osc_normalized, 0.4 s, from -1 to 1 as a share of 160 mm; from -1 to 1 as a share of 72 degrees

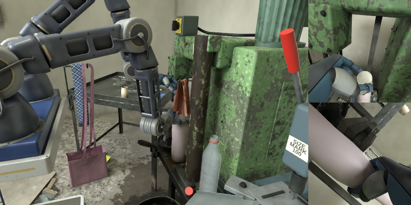R 792 83 674, 99 0 -17, 0 100 0, 24, tips 12 21 103, 17 64 104, 4 51 104, -10 54 102. L 758 95 802, 53 -61 -59, -77 -64 -3, 17, tips 13 -19 105, 13 -58 105, 5 -38 53, -9 -36 47. Camera 411 -675 1066, 28 89 -35, 96 -29 1

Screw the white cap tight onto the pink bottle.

[0.000, 0.000, 0.000, 0.000, 0.000, 0.000, 0.78, 0.000, 0.000, 0.000, 0.000, 0.000, 0.000, 0.000, 0.000, 0.000, 0.000, 0.000, 0.000, 0.023, -0.029, -0.015, 0.099, 0.082, 0.007, 0.96, 0.000, 0.000, 0.000, 0.000, 0.000, 0.000, 0.000, 0.000, 0.000, 0.000, 0.000, 0.000]
